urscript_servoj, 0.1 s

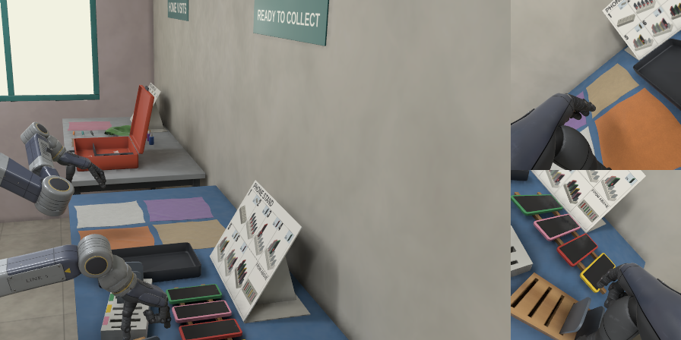R joints 51 65 -68 68 69 -64 -17, 622 -313 123, 0 0 -100, 91 41 0, 54, tips 15 0 124, 15 94 125, 6 43 74, -10 40 66, -22 39 59. L joints -2 64 77 115 -21 -110 -78, 399 449 202, 17 3 -99, -97 -16 -17, 96, tips 15 12 123, 21 -106 124, 4 -106 125, -13 -107 122, -28 -104 102. Torso joints 583. Base. Camera 658 -1443 820, 16 95 -28, 99 -16 4
servoj([0.8973, 1.1410, -1.1785, 1.1786, 1.1972, -1.1103, -0.3049]) # right
rq_move(111) # right
set_thumb([0.015, 0.000, 0.124]) # right
set_index([0.015, 0.094, 0.125]) # right
set_middle([0.006, 0.043, 0.074]) # right
set_ring([-0.010, 0.040, 0.066]) # right
set_little([-0.022, 0.039, 0.059]) # right
servoj([-0.0358, 1.1206, 1.3373, 2.0145, -0.3606, -1.9146, -1.3624]) # left
rq_move(0) # left
set_thumb([0.015, 0.012, 0.123]) # left
set_index([0.021, -0.106, 0.124]) # left
set_middle([0.004, -0.106, 0.125]) # left
set_ring([-0.013, -0.107, 0.122]) # left
set_little([-0.028, -0.104, 0.102]) # left
set_torso([0.583])
set_base([0.000, 0.000, 0.0000])

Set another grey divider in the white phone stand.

servoj([0.8949, 1.0998, -1.1894, 1.1596, 1.1735, -1.0730, -0.3271]) # right
rq_move(110) # right
set_thumb([0.015, -0.001, 0.124]) # right
set_little([-0.021, 0.039, 0.059]) # right
